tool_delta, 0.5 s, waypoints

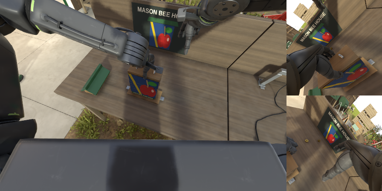R 151 253 363, 0 100 0, 1 0 100, 81, tips 13 -10 103, 20 87 105, 5 89 106, -9 34 56, -18 33 51. L 20 361 316, -1 100 1, -38 0 -93, 53, tips 12 -7 104, 18 -73 105, 4 -73 105, -10 -73 102, -23 -69 92. Base. Camera 565, 0 88 47, 100 0 0

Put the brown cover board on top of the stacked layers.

R500500500t500500500i500502499m500499500r500500501l500500500 L500501502500500500521t500513500i500489501m500488500r500490500l500487497 B500500500
